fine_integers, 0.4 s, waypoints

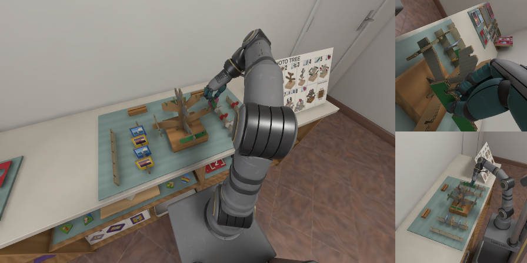R 401 -102 225, 26 1 -97, -2 100 1, 2, tips 13 32 105, 18 47 105, 3 46 105. Base. Head -23 51. Camera 9 128 577, 58 -25 -78, -39 -92 0
40117,-10239,22471,-310,28797,148,226,1262,3175,10466,1763,4692,10511,299,4630,10527,0,0,0,-4051,8878

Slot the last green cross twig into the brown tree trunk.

42502,-10583,16929,-282,28800,62,0,1287,3792,10291,1782,4337,10401,328,4381,10399,-2,2,1,-4031,8865
